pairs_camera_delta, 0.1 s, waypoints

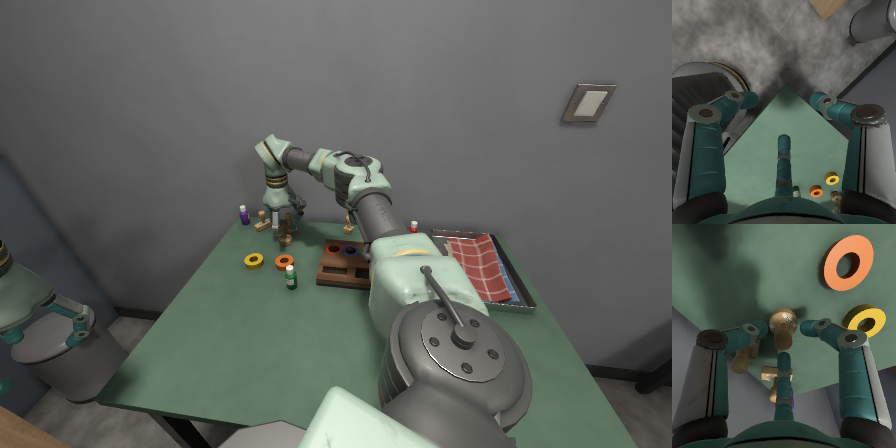R -163 11 811, 0 82 57, -93 21 -31, 43, tips 0 -30 146, 26 15 146, -26 15 147. L -422 176 360, -20 83 53, -88 -39 26, 67, tips 0 41 146, 36 -21 147, -36 -21 146. Base. Head -60 34. Camera 533, 0 -82 -57

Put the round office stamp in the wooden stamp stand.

R: position x=+0 y=+0 z=+0 rotation rx=+0.1 ry=-0.1 rz=+0.1 grip=-3 thumb thumb_x=+0 thumb_y=+4 thumb_z=+0 index index_x=-3 index_y=-2 index_z=+0 middle middle_x=+4 middle_y=-2 middle_z=+0 | L: position x=+1 y=+0 z=+0 grip=+1 thumb thumb_x=+0 thumb_y=+2 thumb_z=-1 index index_x=+0 index_y=+0 index_z=+0 middle middle_x=+0 middle_y=+0 middle_z=+0 | base forward=+0 left=+0 turn_left=+0.0 | head pan=+0.2 tilt=+0.0
